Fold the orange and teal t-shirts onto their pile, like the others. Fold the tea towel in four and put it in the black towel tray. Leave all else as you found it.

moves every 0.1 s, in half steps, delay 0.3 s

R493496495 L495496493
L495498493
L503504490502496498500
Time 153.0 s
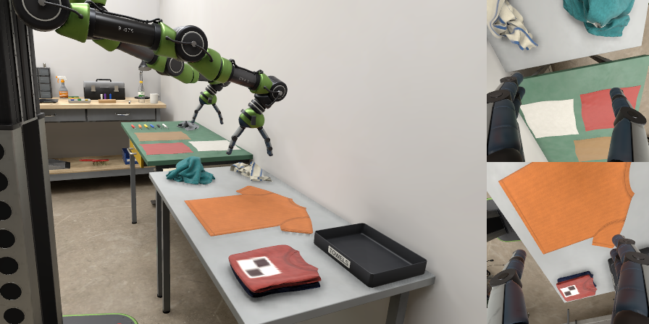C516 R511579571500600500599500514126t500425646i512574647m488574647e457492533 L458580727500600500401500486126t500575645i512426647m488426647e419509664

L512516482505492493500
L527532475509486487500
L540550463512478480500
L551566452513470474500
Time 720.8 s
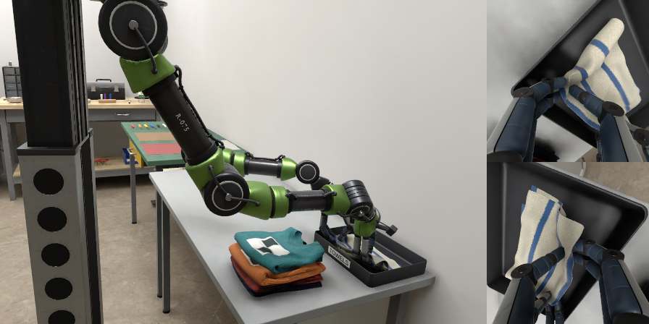C516 R597633488518598512438521425007t500488644i512512645m488512646e492571446 L582633517521598501590481461006t500512644i512489645m488489646e469572535

R494488499t500498500i500503500m500503500 L494488499t500503500i500497500m500497500
R489484495 L490484497502502500500
R487480491t500499500 L486480498500504500500i500499500
R485476490 L481476496500506500500
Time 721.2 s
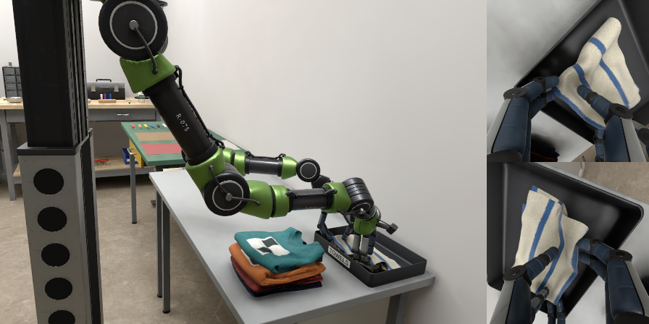C516 R596632488517598512438520425027t500477646i512522647m488522646e492571446 L582632517520598500590482461027t500523645i512478647m488479647e469571535

R485472490t500497500i500502500m500502500 L479472496500506500500t500502500i500497500m500497500
R485464490500498500500 L480466498502508500500
R486456488500496500500t500498500m500502500 L480456500502508500500i500498500m500498500
R488448487500494500500 L480448500502510500500
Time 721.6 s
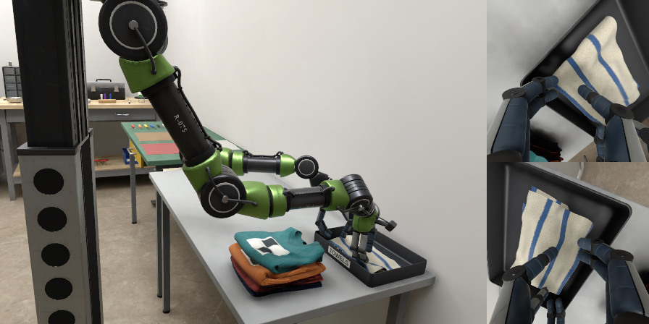C516 R595629487517598511438520424029t500476646i512523647m488523647e490572445 L580629516520598500589482459030t500524646i512477647m488477646e468572535

R490444487500492500500 L478446503502510502500
R490444487 L478444503500510502500
R490446487500494500500 L480446502500510502500
R493460491 L484460502
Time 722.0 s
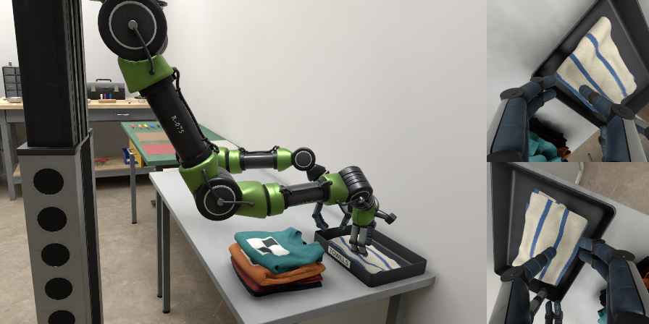C516 R593623485517598512439520423034t500474646i512525647m488525647e488573444 L577623516520598500587482455034t500526646i512475647m488475647e465574536

L490476501
R496490498
L498496500500502500500
hold
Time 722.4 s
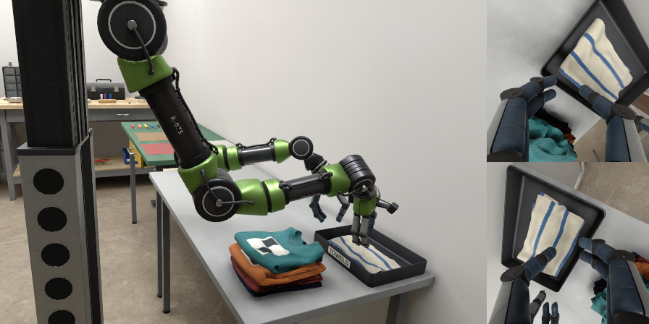C516 R592615483517598512441520421034t500474646i512525647m488525647e488574443 L575616516520598500585483450034t500526646i512475647m488475647e463575536

hold
hold
R502490480498490500500t500496500i500504500m500504500 L483482512502504502500t500504500i500496500m500496500
R507482457494482501500t500488500i500512500m500512500 L469466526502508504500t500513500i500488500m500488500
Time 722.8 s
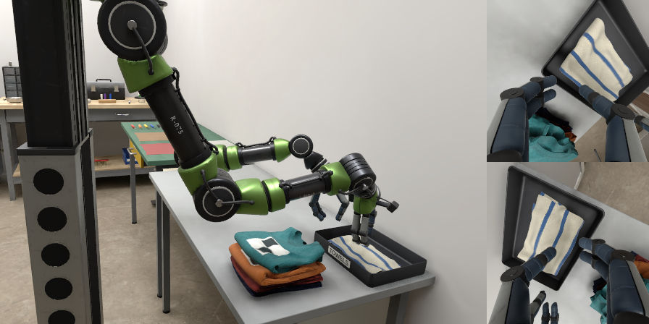C516 R592615483517598512442520421034t500474646i512525647m488525647e488574443 L574615516519598499585483450034t500526646i512475647m488475647e463575536

R513474438492476503500t500480500i500520500m500520500 L454454538505512505500t500520500i500480500m500480500
R514472432490474503500t500482500i500519500m500519500 L449450542505514507500t500519500i500481500m500481500
R514470430490472503500 L447448545505514507500
R514472430490472503500 L449446544503514508500
R514472430490472503500 L447446545503514508500
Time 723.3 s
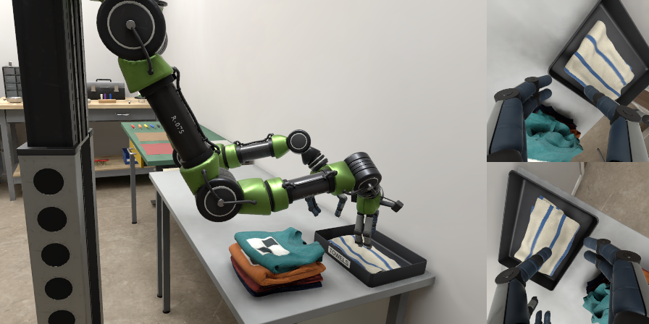C516 R593613479516598511447518417055t500463646i512535647m488536647e490573442 L571612519518598500583484447056t500537646i512464647m488464647e461575537

R514472430493472505500 L447446545505514509500
R514470430493472505500 L447446545505514509500
R514470430491472505500 L449448544505516509500
R514470428490472503500 L449448544505516507500
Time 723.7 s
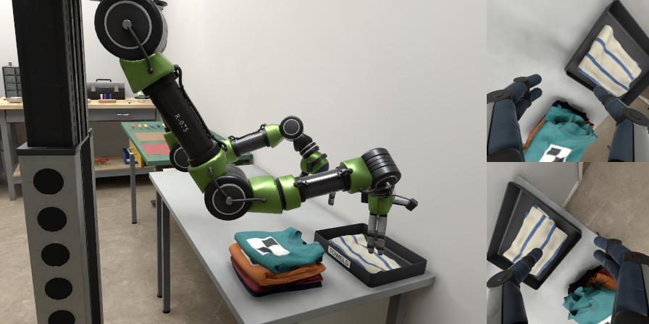C516 R595609468512599509460513409078t500452646i512547647m488548647e496570438 L563604526515599501579489440080t500549646i512452647m488452647e458577540

R512472432490474503500 L451450542505514507500
R508480451 L462462533503510506500
hold
R501494490498496500500
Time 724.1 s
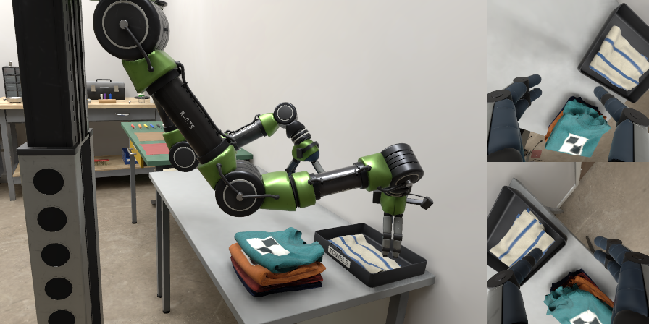C516 R598605457509599506473508404079t500452646i512548647m488548647e502566435 L555596533511599502575493434080t500549646i512452647m488452647e457577542

hold
hold
hold
R496498500
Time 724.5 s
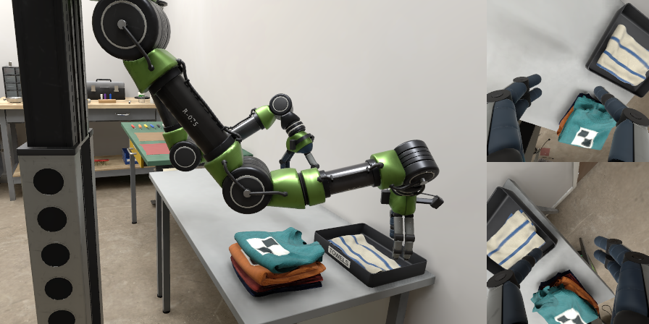C516 R599602450508600504481505402079t500452646i512548647m488548647e506563433 L551591537509600503572496431080t500549646i512452647m488452647e457577543

hold
hold
hold
hold
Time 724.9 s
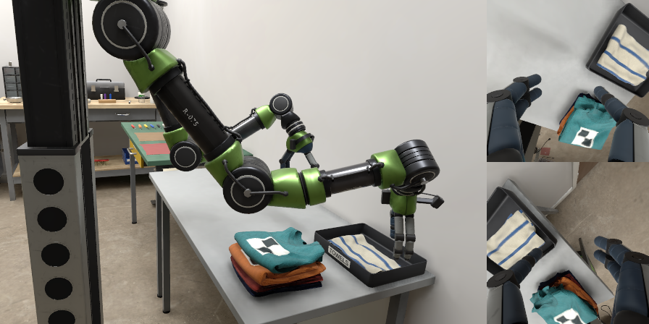C516 R599602450508600503481505402079t500452646i512548647m488548647e506563433 L551591537508600503572496431080t500549646i512452647m488452647e457577543

hold
hold
hold
hold
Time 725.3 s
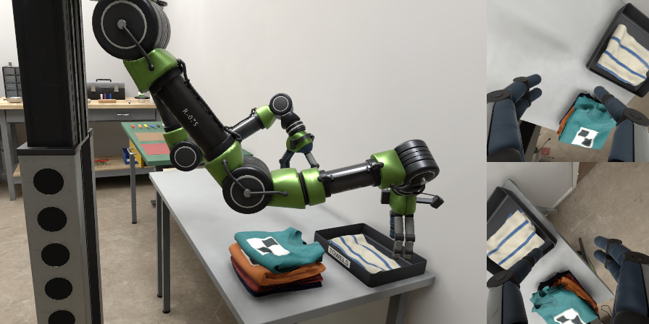C516 R599602450508600503481505402079t500452646i512548647m488548647e506563433 L551591537508600503572496431080t500549646i512452647m488452647e457577543

done
